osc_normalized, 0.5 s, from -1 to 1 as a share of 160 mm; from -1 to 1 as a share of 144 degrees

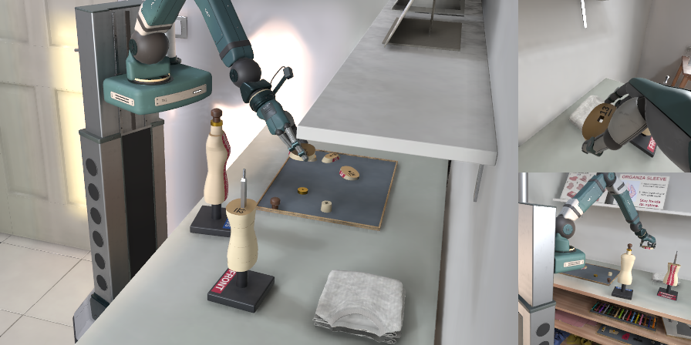R 720 -80 296, 52 41 -75, 63 -78 1, 53, tips 15 1 124, 15 94 126, 7 43 69. Base. Camera 1542 -1178 861, -60 68 -42, 74 67 3

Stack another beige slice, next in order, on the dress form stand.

[0.138, -0.683, 0.239, -0.001, -0.004, -0.058, 0.22, 0.000, 0.000, 0.000, 0.000, 0.000, 0.000, 0.000, 0.000, 0.000, 0.000, 0.000, 0.000]
